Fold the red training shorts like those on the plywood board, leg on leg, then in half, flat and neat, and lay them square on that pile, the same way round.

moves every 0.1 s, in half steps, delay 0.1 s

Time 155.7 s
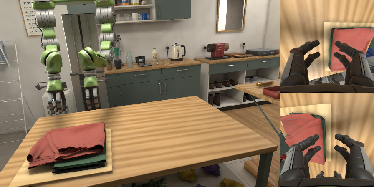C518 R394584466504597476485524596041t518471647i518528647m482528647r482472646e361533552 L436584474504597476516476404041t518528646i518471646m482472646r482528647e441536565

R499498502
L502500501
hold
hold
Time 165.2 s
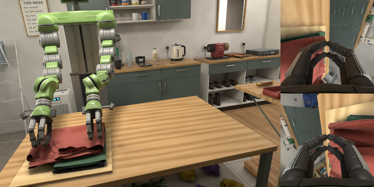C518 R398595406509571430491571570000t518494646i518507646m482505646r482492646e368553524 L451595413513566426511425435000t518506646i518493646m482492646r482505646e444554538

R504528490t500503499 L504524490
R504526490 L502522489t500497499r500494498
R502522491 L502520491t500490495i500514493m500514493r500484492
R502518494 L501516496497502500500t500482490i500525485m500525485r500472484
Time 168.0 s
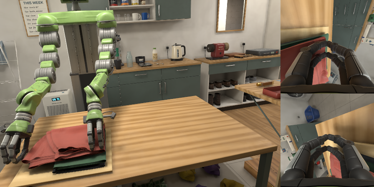C518 R373605397495571429504571570000t518497646i518507646m482504645r482494645e361551517 L452603409512566425511424435000t518504645i518494646m482494646r482503646e444547532

hold
R500498503t500521487i500467479
Rt500515491i500474485m500477486r500522487
Rt500508495i500483492m500487493r500513494
R500494506t500501498i500494497m500497498r500503498
R501488511501500498500t500500499i500496499m500499499r500500499 L499502504
R502482515503500500500i500497499m500499499 L500504506
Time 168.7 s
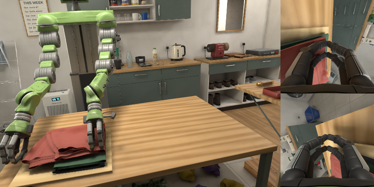C518 R372605398495571429504571571000t518495646i518507646m482505646r482493645e361551518 L452603409512566425511424435000t518504645i518494646m482494646r482503646e444547532

R503478518504500501500 L500506506
R503474518t500502499 L502508504r500467478
R503472521504498498500
R503470524506498500500m500498499 L500506506
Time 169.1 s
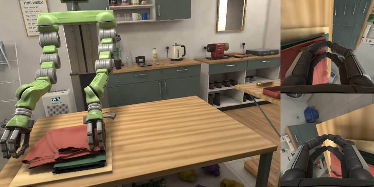C518 R372601401495572431505569572000t518494646i518507647m482506646r482492645e360553520 L452603409512565425511424436000t518504645i518494646m482494646r482503646e444546532

R503468524506500500500
R503468524506500500500 L500502506
R504466525507498501500 L498492509
R503466527507498501500r500503500 L494480513503500500500
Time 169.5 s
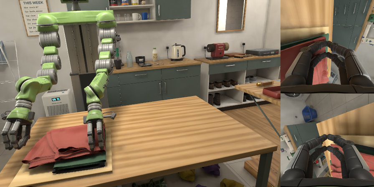C518 R373595406496575434504566575000t518494646i518507647m482505645r482492645e360554523 L452603409512565425511424435000t518504645i518494646m482494646r482503646e444546532

R503464527506498500500 L493468517504500501500
R503466527506498500500m500497499r500503499 L491458519504500501500
R503468527506500500500r500503499 L490456520
R503468524506500500500 L491454519503500500500
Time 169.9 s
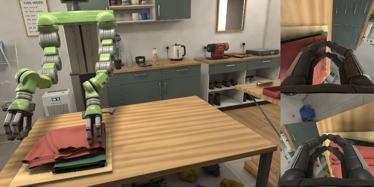C518 R374588411497578437503563578000t518494646i518507647m482506646r482492646e360554525 L450598412512568427511426433000t518504645i518494646m482494646r482503646e444550535

R503474521506498500500 L493458517504500501500
R503476518 L494462513504500501500
R501480517503500500500 L492470512504500501500t500484491i500524486m500524486r500476485
R502486513504500501500 L495476509t500491495i500514492m500515492r500485491
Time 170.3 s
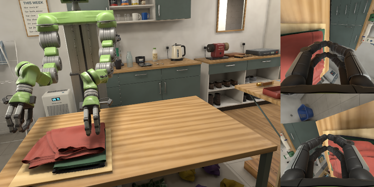C518 R374582416498580440503560580000t518494646i518507647m482506646r482492646e360553527 L448589415511570429512428431000t518504645i518494646m482494646r482503646e443552537

R502490507 Lt500499499i500504498m500504498r500496497
L499496504t500500499i500501499m500502498r500498498
Rr500503499 L500498503t500500499
Lr500497498
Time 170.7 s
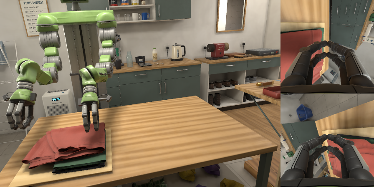C518 R374580417498581441502559581000t518494646i518507647m482506646r482492646e360552527 L447586416511570430512429431000t518506645i518493646m482492646r482505646e443551537

R513498498498498499500 L499498513501500498500m500503499
R540498490496496499500 L495498533503500500500
R560500486492492501500 L493498547506500502500r500497499
R567502484490492499500m500496499 L495500551507500501500t500504501i500497501m500496501r500504501
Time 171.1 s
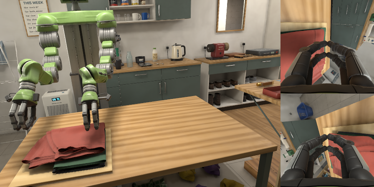C518 R380581415499580440501560580000t518494646i518507647m482506646r482492646e362551526 L447587420511572431512430429000t518506645i518493646m482492646r482505645e442554539

R566504486490492499500 L495498551507500501500t500500501i500500501m500500501r500502501
R563504486490492499500 L493500550507500501500t500500501i500501501
R560506486490490499500 L493500550507500501500
R556506485490490499500i500496498 L492502549507500501500t500498500i500503500m500503500r500499500
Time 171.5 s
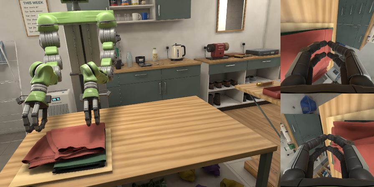C518 R394582411503575434496566575000t518494646i518507647m482505646r482492646e367551525 L445587431510575435512434426000t518507646i518492647m482491647r482507646e442559546

R554510487493492499500 L493502547507500501500t500498499i500504498m500503498r500497498
R552510487493492499500r500504499 L492502546507500501500t500489494i500517491m500516491r500484491
R552510487490490499500 L493504547507500501500t500481489i500528482m500527483r500472483
R550514488490490499500 L492508549507500501500t500485492i500522487m500521488r500479488
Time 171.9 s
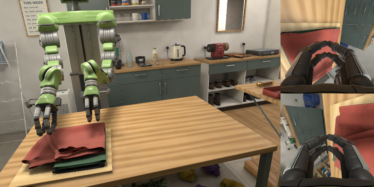C518 R406584408508572431492570571000t518494646i518507646m482505646r482492646e372549523 L443587441510578438513437423000t518506646i518494646m482494645r482505645e441564552

R550520488491490498500 L492512552507500501500t500493496i500512494m500510495r500489495
R550524488491490498500 L492516552509500502500t500500499i500502500m500501500r500499500
R543528490491492498500 L492520546509500502500t500501500i500501500m500501500r500500499
R532528491491492498500 L494520534508500499500t500500499i500501499m500501499r500500499
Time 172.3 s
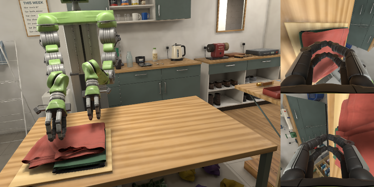C518 R417589404513567427487574566000t518494646i518507646m482505646r482492646e376547521 L442591452509581443514442420000t518507645i518494646m482493645r482505645e441568559

R521528494494492498500 L496522523508500499500
R508526497496494499500 L497520513r500498499
R501524498 L499520507i500502499
R499526502 L499520504t500498500
